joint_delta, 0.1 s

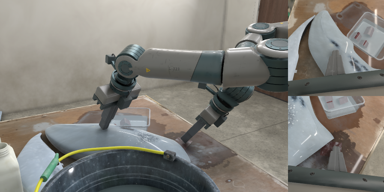R joints 82 -13 -107 69 -128 81 -73, 694 169 18, 57 -15 -81, -26 -97 0, 0. L joints 81 22 -74 28 89 -61 -28, 932 305 98, 44 -25 -86, -50 -87 0, 0. Torso joints 627. Camera 589 1044 491, 26 -90 -35, -96 -28 1

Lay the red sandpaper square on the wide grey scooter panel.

R503522496558497519530501 L498494500488501498493501
